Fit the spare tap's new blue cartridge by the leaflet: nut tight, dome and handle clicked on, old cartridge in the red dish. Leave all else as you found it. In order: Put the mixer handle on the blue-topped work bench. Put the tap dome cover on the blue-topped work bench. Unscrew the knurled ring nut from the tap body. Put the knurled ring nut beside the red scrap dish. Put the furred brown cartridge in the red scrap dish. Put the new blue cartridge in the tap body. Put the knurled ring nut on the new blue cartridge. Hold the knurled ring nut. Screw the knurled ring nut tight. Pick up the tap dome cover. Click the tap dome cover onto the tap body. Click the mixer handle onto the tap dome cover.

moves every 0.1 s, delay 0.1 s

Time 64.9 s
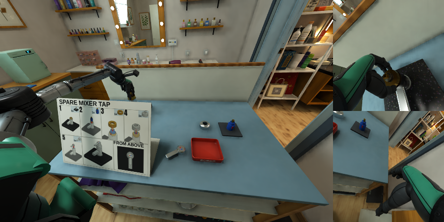C537 R604590266500600500546500589096t515488623i521606624m504606625r487607622l472604602e578599179 L439589413500600500507500400040t514483624i524427625m505428625r490460561l479460555e401537306 E527532

L499500498500480500500
L499500498500480500500r500499497l500499498
L499500497500480501500
L499500497500480501500
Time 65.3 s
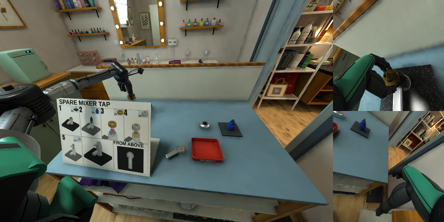C537 R604590266500600500546500589096t515488623i521606624m504606625r487607622l472604602e578599179 L439589413501600500536500407040t514483624i523427625m506428625r490459558l479460553e403536308 E527532

L499500497500480500500r500499499l500499499
L499500497500480500500
L499500497500482500500
L499500497500489500500r499499499
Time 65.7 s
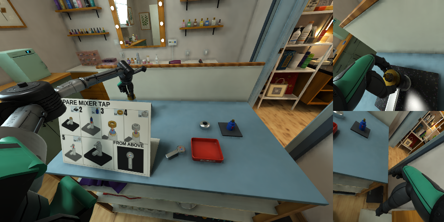C537 R604590266500600500546500589096t515488623i521606624m504606625r487607622l472604602e578599179 L439589413500600500561500421040t514483624i523427625m506428625r490458557l478458551e409536312 E527532

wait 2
Lt504466490i498518495m500517494
Lt501488498i499506499m500506498
Lt500501500i500499500m500499500
Lt500501500i500499500m500499500
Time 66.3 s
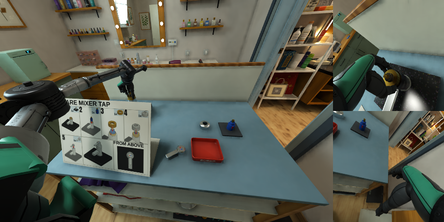C537 R604590266500600500546500589096t515488623i521606624m504606625r487607622l472604602e578599179 L439589413500600500566500425042t515484624i523427625m506427625r490457556l478458551e411536313 E527532

L499500497t500501500i500498500m500498500
Lt500501500i500498500m500498500
Lt500505500i500495500m500495500r500501501l500501501
Lt500509499i500490500m500490500r500501502l500500503
Lt500506500r500502506l501502505
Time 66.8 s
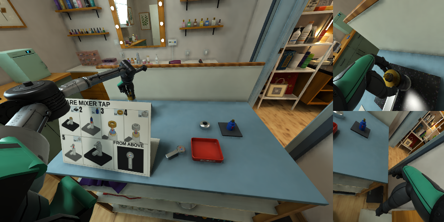C537 R604590266500600500546500589096t515488623i521606624m504606625r487607622l472604602e578599179 L439588413500600500566500425051t515489624i524421625m506422625r490458557l478459552e411536313 E527532

Li500495500l501501503
Lt500499500i500499500m501498500l500500502
Lr500500502l501501503
L499500498r500500502
L496500501r500500502l501501503
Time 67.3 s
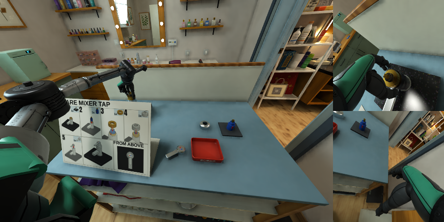C537 R604590266500600500546500589096t515488623i521606624m504606625r487607622l472604602e578599179 L439588413500600500566500425062t515492624i524415625m506415625r490460563l479461557e411536313 E527532

L494500505r500500502
L495500511r500500502l500500501
L500500516500502500500
L503500517500503500500t502494501
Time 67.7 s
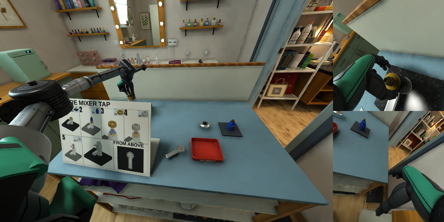C537 R604590266500600500546500589096t515488623i521606624m504606625r487607622l472604602e578599179 L438588417500600500566500425067t513497624i524415625m507415625r490460565l479461559e413536315 E527532

L500501515500504500500t501491501
L494501509500504500500t500489501
L488501503t498488500
L484501497501503501500t496489500
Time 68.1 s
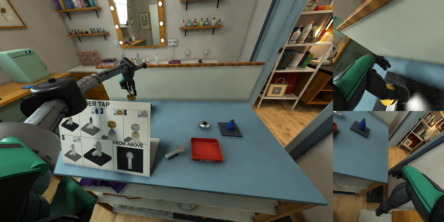C537 R604591266500600500546500589096t515488623i521606624m504606625r487607622l472604602e578599179 L438588424501600499563499422066t519496625i524415625m507415625r490460566l479461560e421536318 E527532

L482501491t493493499
L480501484t489496499
L481502480t486503500e500500499
L488501478t486510500
